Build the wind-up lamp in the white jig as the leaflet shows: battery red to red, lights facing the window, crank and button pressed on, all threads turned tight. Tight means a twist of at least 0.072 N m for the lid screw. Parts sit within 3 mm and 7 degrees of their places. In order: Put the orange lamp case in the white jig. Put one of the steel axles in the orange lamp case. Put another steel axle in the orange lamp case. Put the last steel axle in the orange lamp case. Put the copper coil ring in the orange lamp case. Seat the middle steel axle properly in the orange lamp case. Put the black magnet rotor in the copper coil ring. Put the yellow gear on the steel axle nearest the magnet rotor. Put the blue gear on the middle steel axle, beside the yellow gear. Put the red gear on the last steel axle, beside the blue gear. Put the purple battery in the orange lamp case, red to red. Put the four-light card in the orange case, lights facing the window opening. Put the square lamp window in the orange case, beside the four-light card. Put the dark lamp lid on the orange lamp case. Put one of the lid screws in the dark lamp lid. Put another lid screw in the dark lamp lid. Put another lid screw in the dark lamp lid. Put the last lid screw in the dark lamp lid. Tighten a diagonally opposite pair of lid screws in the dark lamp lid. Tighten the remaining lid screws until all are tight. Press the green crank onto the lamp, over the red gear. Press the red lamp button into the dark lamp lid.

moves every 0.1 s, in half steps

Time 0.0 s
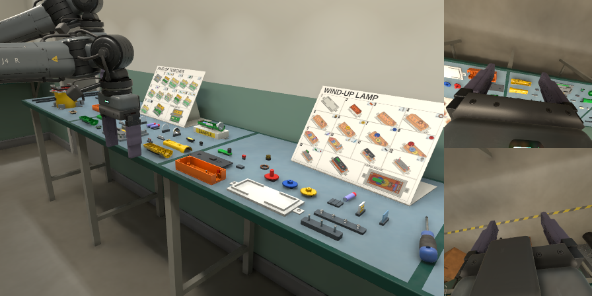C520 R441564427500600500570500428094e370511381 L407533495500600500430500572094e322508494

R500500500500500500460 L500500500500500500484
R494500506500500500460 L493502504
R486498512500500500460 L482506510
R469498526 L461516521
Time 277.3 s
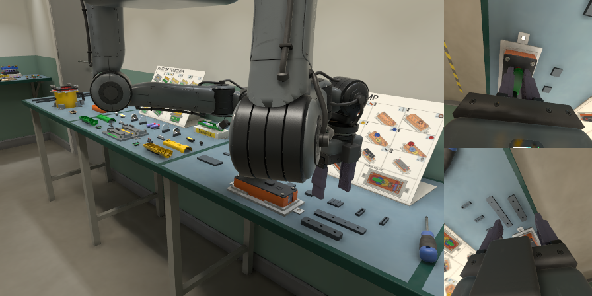C520 R560583411500600501410500456070e512528339 L520597467503600496572500570020e430533452

L504500495
hold
hold
hold
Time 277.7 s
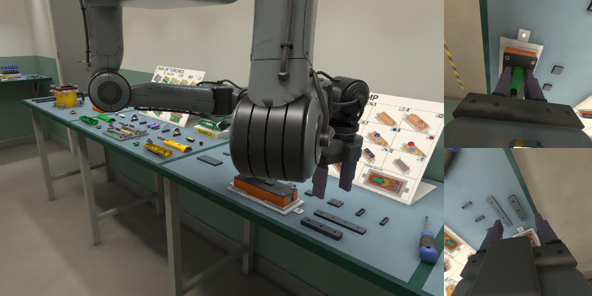C520 R560583411500600500410500456070e512527339 L521597466506600493572500570030e430533451

hold
hold
L500490500
L498478501
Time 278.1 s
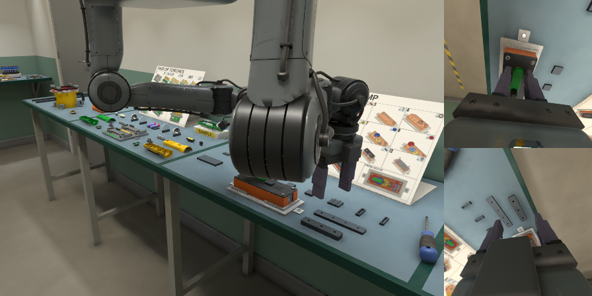C520 R560583411500600500410500456070e512527339 L521596466507600493572500570030e430533450

L500468500
L499462503500500500494
L501470518
L501484540501500502500
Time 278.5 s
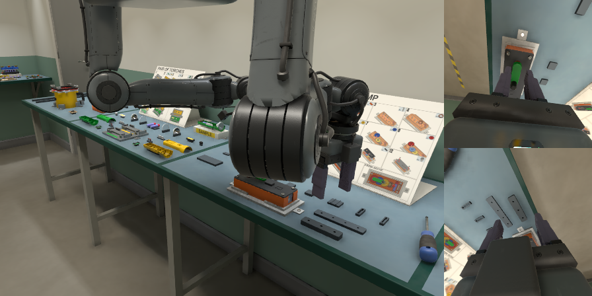C520 R560583411500600500410500456070e512527339 L521589468507600493572500570030e430533448

L501494572504500503500
L502500597504500503500
L501512606502500504500
L500524605504500503500
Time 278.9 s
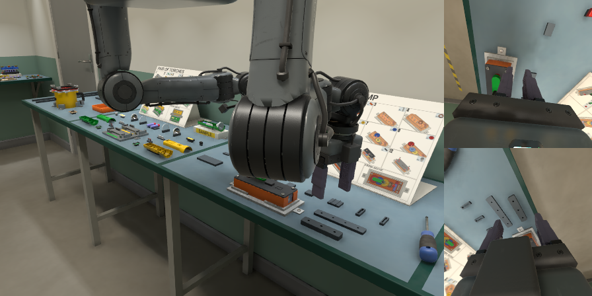C520 R560583411500600501410500456070e512527339 L521590487504600495572500570024e437533451

L500530605504500503500
L501530606504500503500
L503530606504500503500
L500530605504500503500
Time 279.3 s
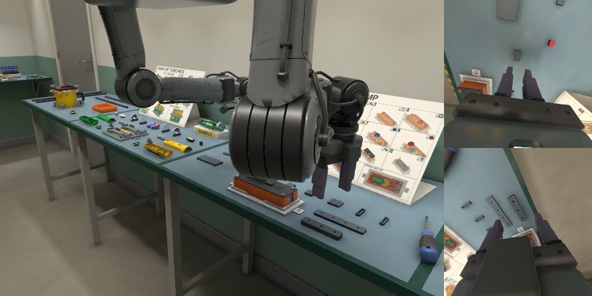C520 R560583411500600501410500456070e512527339 L521596508503600497572500570024e445532463

L500530596504500503500e526490556
L499526582504500503500
L500520555504500503500
L499512532
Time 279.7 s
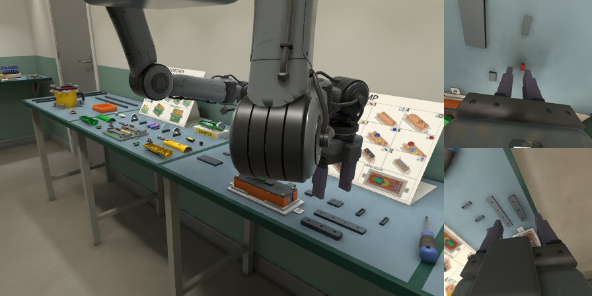C520 R560583411500600500410500456070e512528339 L521602528500600499572501569024e451530475

L499506512503498501500
hold
L500500500
hold
hold
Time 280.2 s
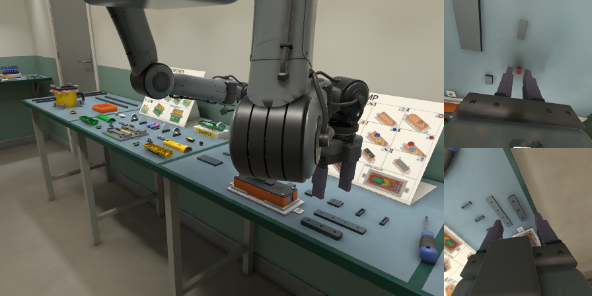C520 R560583411500600500410500456070e512528339 L521603530500600500571500570024e451530476

hold
hold
L503510501500498500500
L504522503500494500500
L503522501
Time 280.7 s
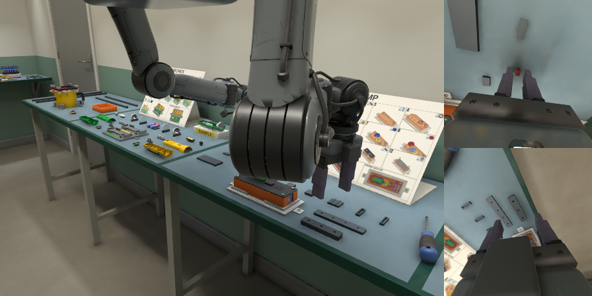C520 R560583411500600500410500456070e512528339 L521605531500600500570500571024e452529477

L500518500
hold
L500502500
L502500499500500500476
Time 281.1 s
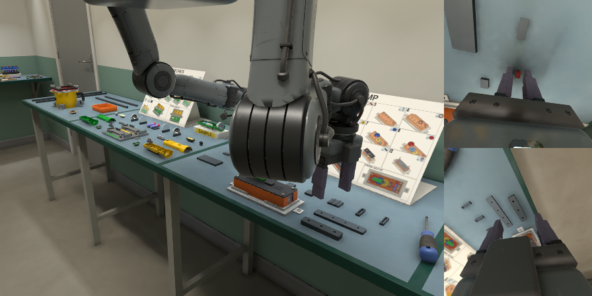C520 R560583411500600500410500456070e512528339 L521608531500600500570500572024e452529478

hold
L500500500
hold
hold
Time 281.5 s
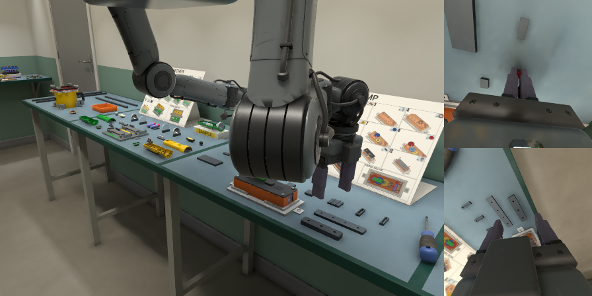C520 R560583411500600500410500456070e512528339 L521608531500600500570500572009e452529478

hold
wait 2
L500490500
L501480497
L503478480
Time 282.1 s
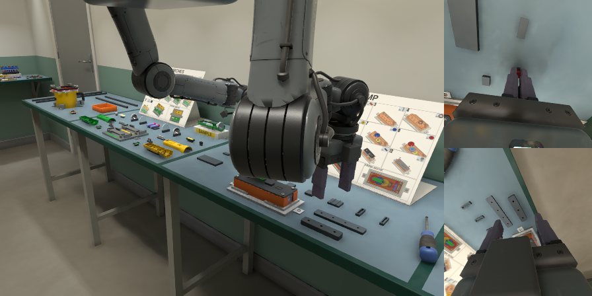C520 R560583411500600501410500456070e512528339 L521605530500600500569500572009e452529477

L508478459
L513472432
L519466410
L521468400500502500500
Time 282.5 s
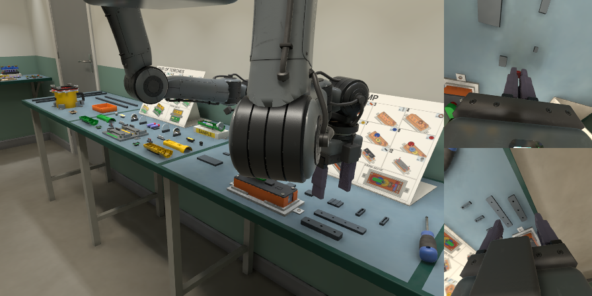C520 R560583411500600500410500456070e512528339 L525598513500600500570500572009e448531469

L521472400
L520476403
L519478401
L519478401497502499500
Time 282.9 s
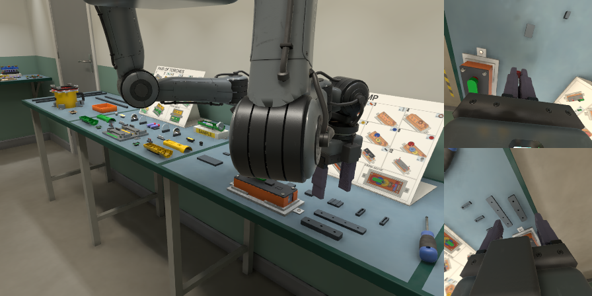C520 R560583411500600500410500456070e512528339 L529593491500600501570500571009e444533462

L519480401
L520480403500502500500
L520480403
L520488403
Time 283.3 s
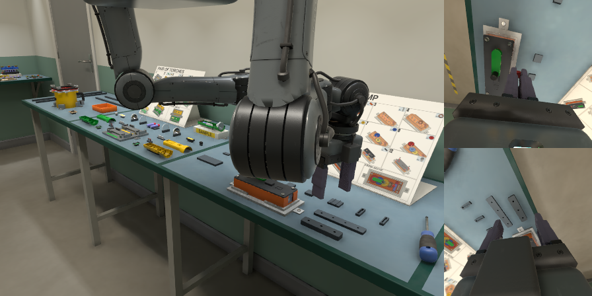C520 R560583411500600500410500456070e512528339 L534588469500600501571499570009e443533459

L520500403
L518504411
L515508423
L512526446498502501500
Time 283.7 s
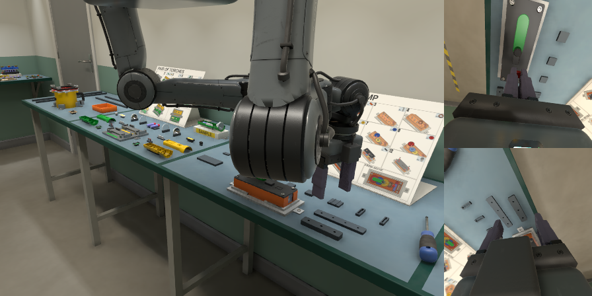C520 R560583411500600500410500456070e512528339 L538590451500600500571500570009e447532457

L506542469
L502536487
L501520497
L501508502
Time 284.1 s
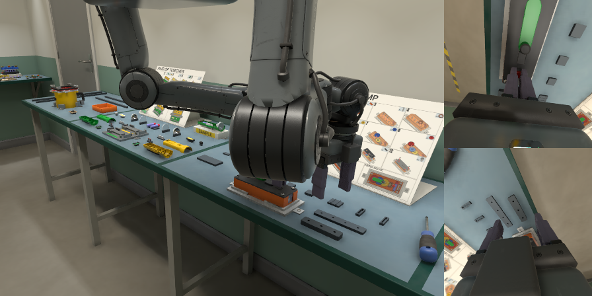C520 R560583411500600500410500456070e512528339 L538596448499600500572500570009e449532456

hold
hold
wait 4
L500502500
L500504500
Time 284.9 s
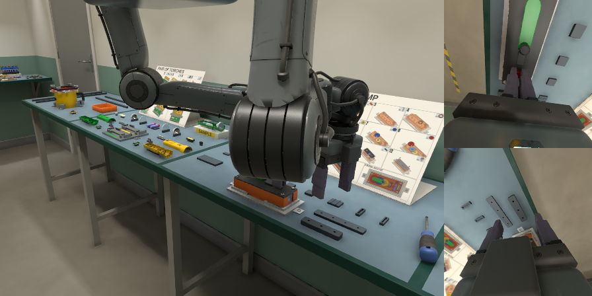C520 R560583411500600500410500456070e512528339 L538597448499600500572500570009e449532456

L500504500
L500504500
L500504500
hold
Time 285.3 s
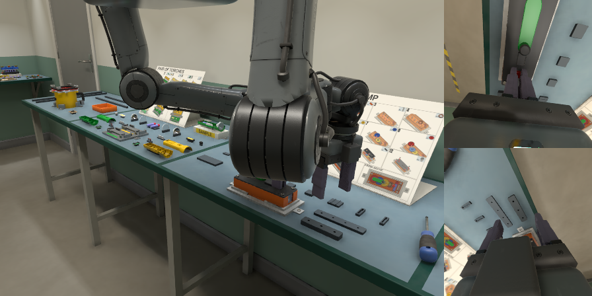C520 R560583411500600500410500456070e512528339 L538598448500600500572500570009e449532456

L500502500
hold
hold
L500502500
